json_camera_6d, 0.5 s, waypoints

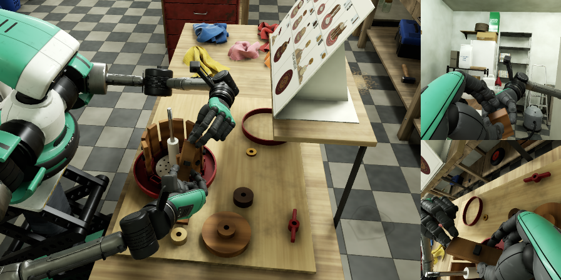R -57 71 799, -19 -54 82, 89 25 37, 14, tips 16 27 124, 15 67 125, 7 45 63, -10 43 56, -22 42 51. L -36 0 817, -55 80 -23, -39 -1 92, 24, tips 15 -27 124, 23 -65 126, 7 -66 126, -10 -41 66, -22 -39 59. Base. Camera 826, -1 -75 -66
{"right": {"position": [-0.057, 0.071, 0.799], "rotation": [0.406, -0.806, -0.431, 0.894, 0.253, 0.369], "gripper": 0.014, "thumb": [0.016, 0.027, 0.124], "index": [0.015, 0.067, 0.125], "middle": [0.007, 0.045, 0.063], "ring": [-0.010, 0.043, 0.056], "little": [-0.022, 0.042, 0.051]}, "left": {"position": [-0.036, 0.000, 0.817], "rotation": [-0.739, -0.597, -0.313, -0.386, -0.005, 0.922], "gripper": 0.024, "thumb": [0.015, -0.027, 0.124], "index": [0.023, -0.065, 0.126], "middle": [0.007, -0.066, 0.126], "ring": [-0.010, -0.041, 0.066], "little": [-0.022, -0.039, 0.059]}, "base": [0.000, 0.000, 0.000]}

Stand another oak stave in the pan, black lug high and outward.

{"right": {"position": [-0.057, 0.071, 0.799], "rotation": [0.406, -0.806, -0.432, 0.894, 0.253, 0.369], "gripper": 0.001, "thumb": [0.016, 0.038, 0.122], "index": [0.017, 0.056, 0.123], "middle": [0.007, 0.045, 0.063], "ring": [-0.010, 0.043, 0.056], "little": [-0.021, 0.041, 0.051]}, "left": {"position": [-0.045, 0.014, 0.813], "rotation": [-0.743, -0.593, -0.310, -0.375, -0.015, 0.927], "gripper": 0.006, "thumb": [0.015, -0.033, 0.124], "index": [0.023, -0.054, 0.126], "middle": [0.007, -0.054, 0.126], "ring": [-0.010, -0.041, 0.065], "little": [-0.021, -0.039, 0.059]}, "base": [0.000, 0.000, 0.000]}
